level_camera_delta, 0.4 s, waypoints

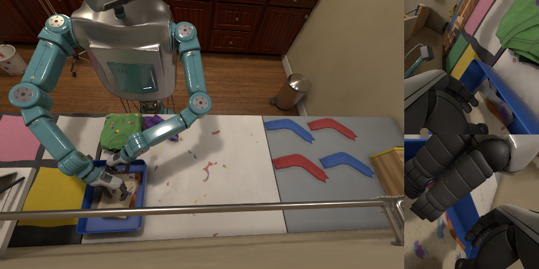R -292 820 107, -2 87 -50, 100 2 0, 31, tips 15 24 124, 21 70 125, 4 70 125. L -293 823 219, -2 96 -28, 99 5 10, 30, tips 15 -24 124, 21 -70 125, 4 -70 125. Base. Camera 905, 8 89 45, 100 -9 0

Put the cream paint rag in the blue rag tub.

R514550490500500505501t500500500i500500500m500500500 L517550489502506510501t500500500i500499500m500500500
